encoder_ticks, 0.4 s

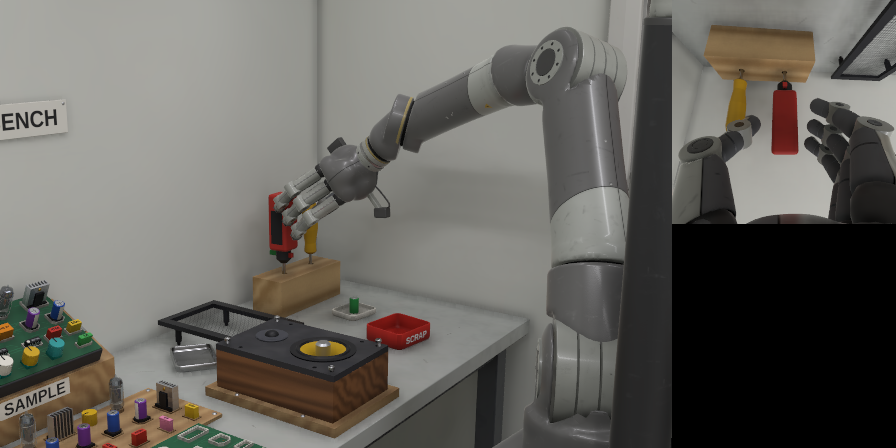R joints 58 31 39 87 13 36 -153, 767 -257 993, 74 14 -65, -16 99 3, 64, tips 0 -44 176, 30 43 178, 0 42 178, -30 42 178. Torso joints 573. Base. Camera -342 869 1341, 66 -72 -23, -74 -68 1
2711,2396,2492,3036,2194,2454,311,64,0,-44,176,30,43,178,0,42,178,-30,42,178,573,0,0,2048

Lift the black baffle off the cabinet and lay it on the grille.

2695,2357,2473,3069,2174,2473,341,98,0,-65,176,30,64,178,0,64,178,-30,63,178,573,0,0,2048
